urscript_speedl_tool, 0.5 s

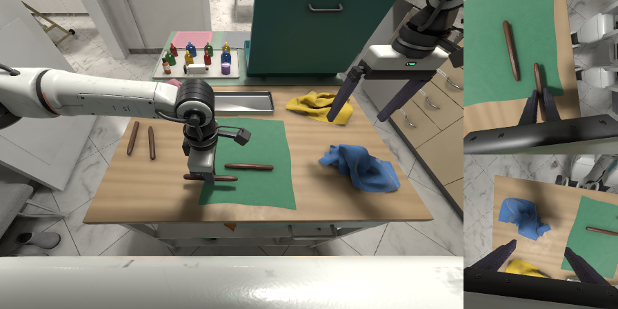R 337 319 349, 0 100 0, -100 0 0, 128. L -62 447 234, -1 100 0, -5 0 -100, 16. Base. Head 0 55. Camera 1316, 0 82 57, 100 0 0

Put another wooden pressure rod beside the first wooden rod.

speedl(in_tool([0.000, 0.000, 0.000, 0.00, 0.00, 0.00]), a=5) # right
rq_move(0) # right
speedl(in_tool([0.177, -0.067, 0.000, 0.00, 0.00, 0.00]), a=5) # left
rq_move(240) # left
set_base([0.000, 0.000, 0.000])
set_head([0.00, 0.00])
